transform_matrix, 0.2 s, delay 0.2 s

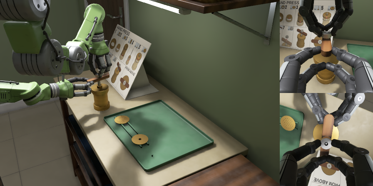R 506 40 174, 0 -1 -100, 4 100 -1, 18, tips 19 -17 146, 18 17 146, -18 5 143, -18 -5 142. L 438 50 131, 96 -19 -19, -19 -98 0, 16, tips 18 16 146, 18 -16 146, -18 -6 142, -18 5 142. Base. Camera -255 -856 683, 66 58 -47, 65 -76 -3
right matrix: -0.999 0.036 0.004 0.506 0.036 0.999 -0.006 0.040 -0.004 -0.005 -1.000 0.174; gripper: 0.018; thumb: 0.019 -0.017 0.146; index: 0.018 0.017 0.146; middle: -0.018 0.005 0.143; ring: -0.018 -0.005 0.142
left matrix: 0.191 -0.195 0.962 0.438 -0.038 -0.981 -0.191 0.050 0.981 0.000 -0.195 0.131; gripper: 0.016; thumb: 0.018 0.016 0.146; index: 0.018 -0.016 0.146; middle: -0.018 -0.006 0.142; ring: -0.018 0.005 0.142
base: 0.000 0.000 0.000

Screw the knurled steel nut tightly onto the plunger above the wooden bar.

right matrix: -0.595 0.804 -0.001 0.500 0.804 0.595 0.000 0.027 0.000 -0.001 -1.000 0.172; gripper: 0.003; thumb: 0.018 0.001 0.138; index: 0.018 -0.010 0.134; middle: -0.018 -0.011 0.134; ring: -0.018 0.010 0.134
left gripper: 0.001; thumb: 0.018 -0.002 0.138; index: 0.019 0.009 0.134; middle: -0.018 0.007 0.135; ring: -0.018 -0.008 0.135
